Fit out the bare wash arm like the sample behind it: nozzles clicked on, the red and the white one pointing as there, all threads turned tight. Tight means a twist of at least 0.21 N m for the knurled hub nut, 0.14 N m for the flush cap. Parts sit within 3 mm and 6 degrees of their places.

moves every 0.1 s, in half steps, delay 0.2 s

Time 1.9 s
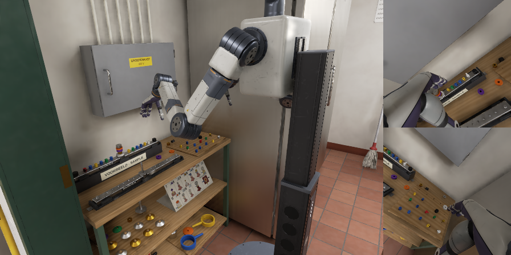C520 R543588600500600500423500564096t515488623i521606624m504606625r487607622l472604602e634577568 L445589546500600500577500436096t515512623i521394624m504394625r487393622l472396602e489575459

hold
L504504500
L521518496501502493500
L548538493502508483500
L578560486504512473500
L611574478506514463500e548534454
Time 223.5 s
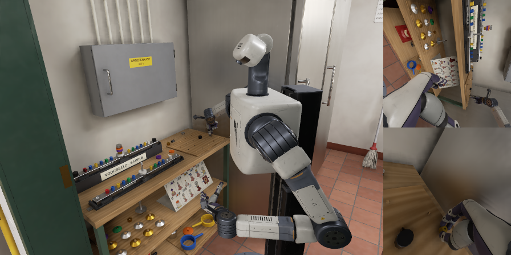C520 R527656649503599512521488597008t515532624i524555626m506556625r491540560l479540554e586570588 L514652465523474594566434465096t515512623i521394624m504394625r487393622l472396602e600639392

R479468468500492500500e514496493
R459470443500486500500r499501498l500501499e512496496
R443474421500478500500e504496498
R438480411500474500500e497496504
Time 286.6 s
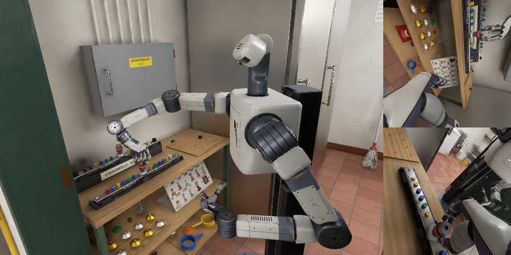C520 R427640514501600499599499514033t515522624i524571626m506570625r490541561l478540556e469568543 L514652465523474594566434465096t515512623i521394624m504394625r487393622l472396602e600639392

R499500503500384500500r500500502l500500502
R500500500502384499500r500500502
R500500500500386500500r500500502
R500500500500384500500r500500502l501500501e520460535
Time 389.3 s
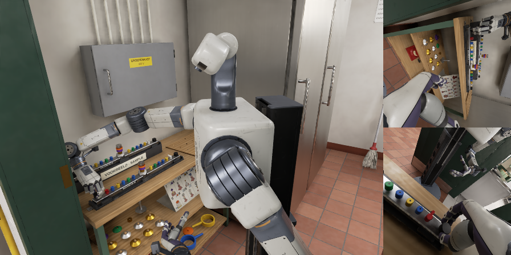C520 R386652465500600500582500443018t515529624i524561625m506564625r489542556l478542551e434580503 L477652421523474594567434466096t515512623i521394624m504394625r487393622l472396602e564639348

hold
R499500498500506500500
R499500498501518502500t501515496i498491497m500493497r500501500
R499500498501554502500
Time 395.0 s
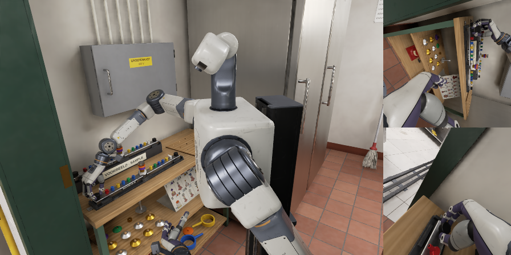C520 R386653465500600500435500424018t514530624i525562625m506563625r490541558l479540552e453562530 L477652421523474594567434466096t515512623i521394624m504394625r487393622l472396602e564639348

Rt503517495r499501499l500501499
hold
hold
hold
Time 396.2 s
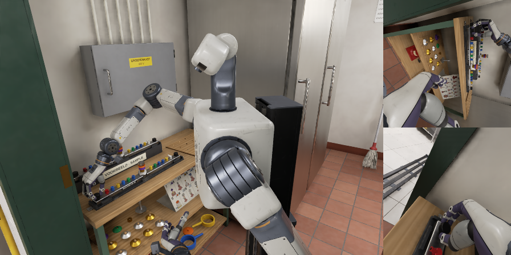C520 R386653465500600500433500426019t515529624i524562625m506564625r489542556l478542551e452560529 L477652421523474594567434466096t515512623i521394624m504394625r487393622l472396602e564639348

R501500502500440500500t499497500i500504500m500504500e508578507
R500500500500430500500t499498500m500502500e495568491
R500500500500412500500i500502500r500499502l500499501
R499500498500394500500r501497503l501497503
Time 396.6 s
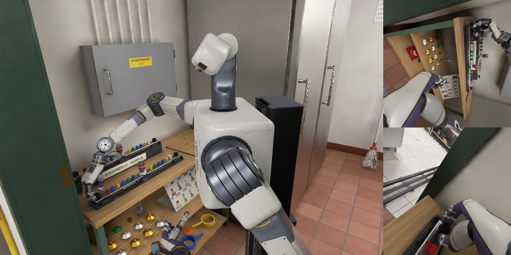C520 R386653465500600501463501407026t515526625i525566625m506568626r489542556l478542551e453574530 L477652421523475594567434466096t515512623i521394624m504394625r487393622l472396602e564639348

R499500498500382500500i499501500r500499506l500499504
R499500498499382498500r500499504l501499503
R499500498500382500500r500500503
R499498498502396499500t501500500r500500502l500500502
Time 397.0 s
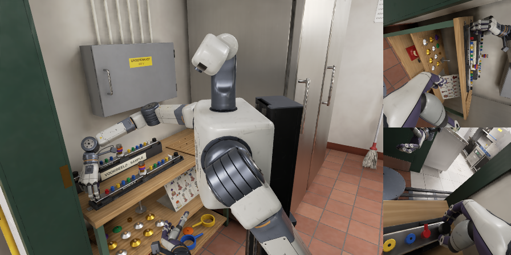C520 R386653465500600500537500407027t514525625i524568625m506568626r490540561l478540554e442581516 L477652421523474594567434466096t515512623i521394624m504394625r487393622l472396602e564639348

R500498500502436499500r500500502l500500502
Rr500500502
Rr500500502l501500502
Rr500500502
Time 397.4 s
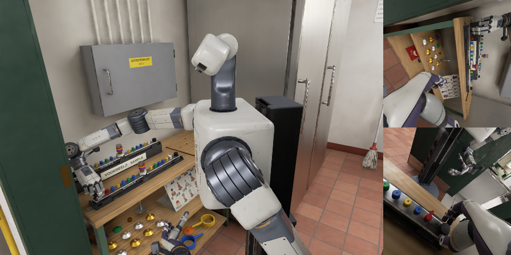C520 R386652465501600499582499443028t515525625i524568625m506568626r490540563l478540557e435582503 L477652421523474594567434466096t515512623i521394624m504394625r487393622l472396602e564639348

Rl500500502
Rr500500501l500500501
hold
R498502501
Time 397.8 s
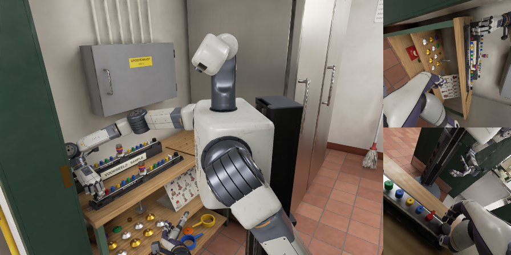C520 R386652465500600499582499443027t515525625i524568625m506568626r490540566l478539559e435581503 L477652421523474594567434466096t515512623i521394624m504394625r487393622l472396602e564639348

hold
hold
hold
R501500497500502500500t500506500i500495500m500494500
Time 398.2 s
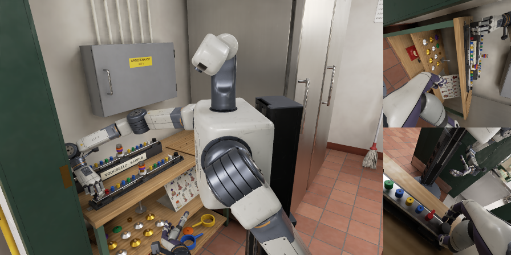C520 R386653465500600500582499443027t515525625i524568625m506568626r490540566l478539559e434582503 L477652421523474594567434466096t515512623i521394624m504394625r487393622l472396602e564639348

R503500496500506500500
R502500499500514500500t500506500i500494500m500494500
R502500499500528500500t500501499i500494500m500499499
R502502499500560500500t500507498i500498499m500497498
R500502500500592500500t502514496i499496498m500494497r500500498l501500499
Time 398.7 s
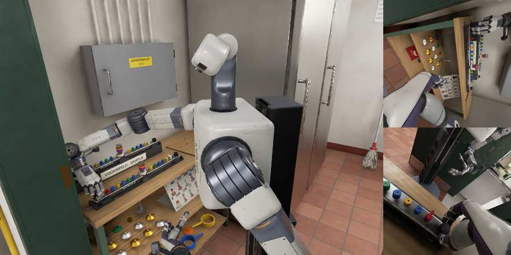C520 R386653465500600500578500437021t515527625i524563626m506563626r490540566l478539559e436582506 L477652421523474594567434466096t515512623i521394624m504394625r487393622l472396602e564639348

R501500502500608500500t503520494i498494497m500493497r500500497l501500497
R501500502500612500500t504521494i498492498m499492497
R502500499498610501500r500500497l501500498
R502498499499602503500t504519495m499491497r500500497l500500498
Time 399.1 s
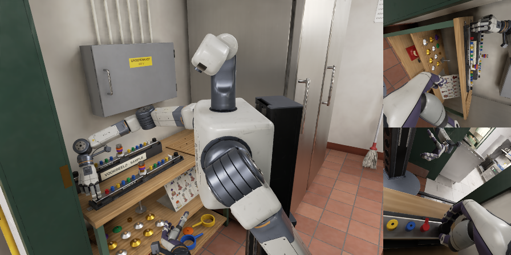C520 R386653465501600501525500403018t514529624i524563625m507562625r490540564l479540557e447580523 L477652421523475594567434466096t515512623i521394624m504394625r487393622l472396602e564639348

R502498499499582503500l500500498e534458539
R501498497498556501500i499491497r500500497l500500498
R501500497500540500500e504454507
R499500498500534500500r500501497l500501498e495452498
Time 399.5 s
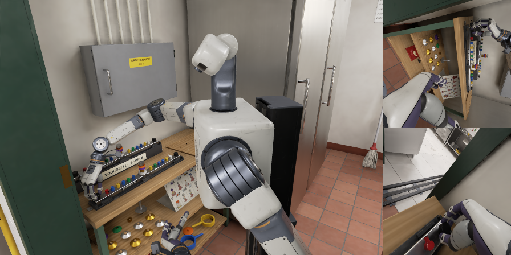C520 R386653465500600500461500408018t514530625i524563626m505562625r490540561l479540555e455574532 L477652421523475594567434466096t515512623i521394624m504394625r487393622l472396602e564639348

R500500500500534500500e490444489
R501500497500534500500e479430477
R501498497502528499500i498492497r500501499l500501499e474426468
R500498500502516499500
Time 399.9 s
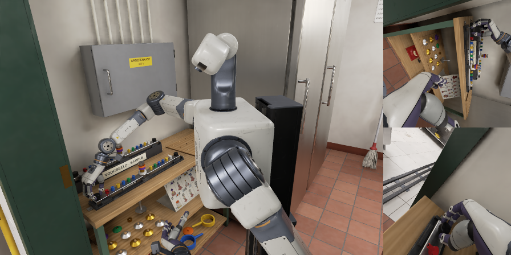C520 R386653465500600499439499421017t514529625i524562625m505561625r490541558l478541552e453562530 L477652421523475594567434466096t515512623i521394624m504394625r487393622l472396602e564639348

hold
Rt504519494r499501499l500501499
hold
hold
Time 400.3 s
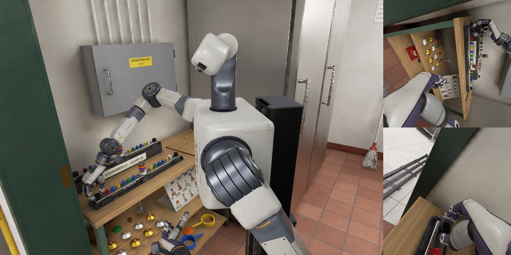C520 R386653464500600500431500427017t515529625i524563625m505561625r490542557l478541552e451556527 L477652421523474594567434466096t515512623i521394624m504394625r487393622l472396602e564639348

hold
hold
R500496500
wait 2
R500498500500496500500t501511497i499494498m500495498
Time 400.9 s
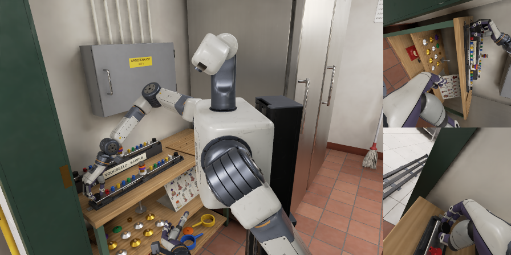C520 R386653465500600500431500427017t516530625i524563625m505561625r490542556l478542551e451556527 L477652421523474594567434466096t515512623i521394624m504394625r487393622l472396602e564639348

R500498500500486500500t500502500i500499500m500499500
R499498498500468500500t500498500i500502500m500502500
R500498500500452500500t500497500i500504500m500504500e517576520 Le500500500
R500500500500442500500t500497500i500504500m500505500e511582512 Le501500502
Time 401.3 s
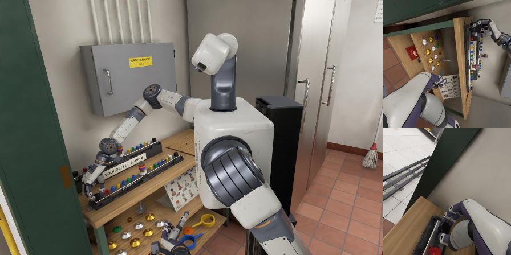C520 R386653464500600500439500420021t516527625i524564625m505562625r490542556l478542551e452562529 L477652421523474594567434466096t515512623i521394624m504394625r487393622l472396602e564639348

R501500502500434500500t500498499i500502500e500576496
R500500500500414500500i500501500m500503500r500499502l500499501
R500500500500394500500t499500500m501501500r500498506l501498505
R499500498498384501500t499501500m501501500l501497505
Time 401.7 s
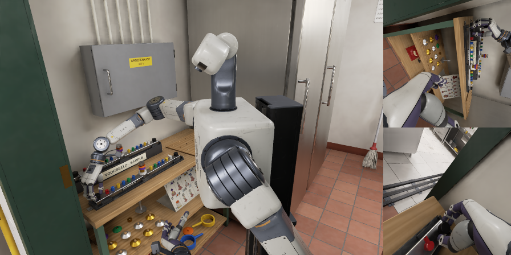C520 R386653465500600501483501401028t516524624i524567625m505567625r490542557l478542551e452577528 L478652421523475594567434466096t515512623i521394624m504394625r487393622l472396602e564639349

R498500496500380500500i499500500l501499505
R499500498500380500500r500500502l500499504
R499498498502392499500r500500502l501499502
R500498500502434499500r500500502l500500502
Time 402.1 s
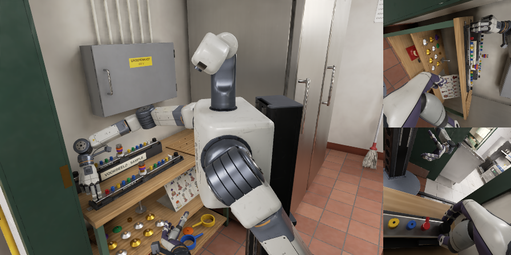C520 R386653464500600499562499421028t515525624i524568625m506568625r490540562l478539557e439581511 L477652421523474594567434466096t515512623i521394624m504394625r487393622l472396602e564639349

R498498501503474501500r500500502
Rr500500502l500500501
hold
R500500500
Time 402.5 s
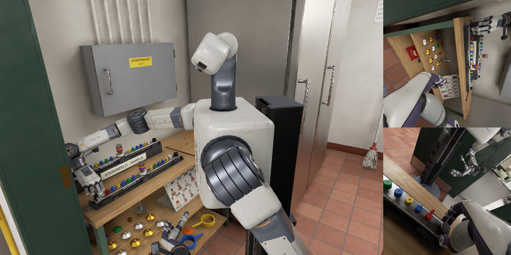C520 R386653464500600499582500443028t515525624i523568625m506568625r490540565l478539559e435581503 L477652421523474594567434466096t515512623i521394624m504394625r487393622l472396602e564639349

hold
Rt500505500i500495500m500495500
R501500502500502500500
R501500502500506500500t500505500i500495500m500495500
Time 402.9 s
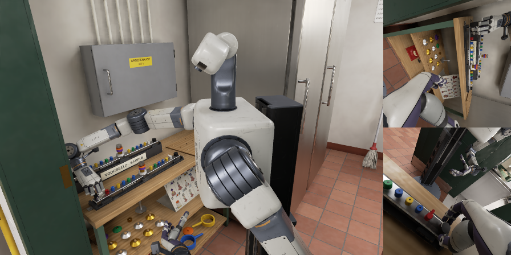C520 R386653464500600500582500443025t515526624i523567625m506567625r490540566l478539560e435581503 L477652421523474594567434466096t515512623i521394624m504394625r487393622l472396602e564639349

R500500500500514500500t500502499i500499499m500499499
R498500501500530500500t501508498i499496499m500496498r500500499l501500499
R498500501500564500500t502515496i499493498m500493497r500500497l501500497
R501500502500594500500t502517495i499491498m500491497
